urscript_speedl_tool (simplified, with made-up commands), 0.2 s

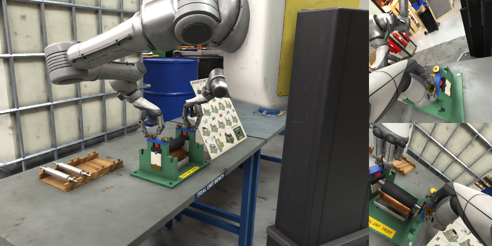R 42 361 1298, 1 100 -2, -84 2 54, 17, tips 16 33 134, 26 67 135, 6 65 134, -11 47 60. L -125 362 1164, -1 100 1, -100 -1 -6, 16, tips 16 -35 133, 26 -67 135, 6 -67 135, -11 -46 60. Base. Camera 539, 1 26 97, 100 -2 0

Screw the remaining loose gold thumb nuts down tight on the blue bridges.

right: speedl(in_tool([0.001, 0.001, 0.001, -0.03, 0.00, 2.06]), a=5)
right: rq_move(252)
right: set_thumb([-0.005, -0.004, 0.000])
right: set_index([0.000, 0.000, 0.000])
right: set_middle([-0.002, 0.005, 0.000])
right: set_ring([0.000, 0.000, 0.000])
left: speedl(in_tool([-0.001, -0.001, 0.004, 0.00, -0.02, 2.21]), a=5)
left: rq_move(252)
left: set_thumb([0.000, 0.000, 0.000])
left: set_index([0.000, 0.000, 0.000])
left: set_middle([0.000, 0.000, 0.000])
left: set_ring([0.000, 0.000, 0.000])
set_base([0.000, 0.000, 0.00])
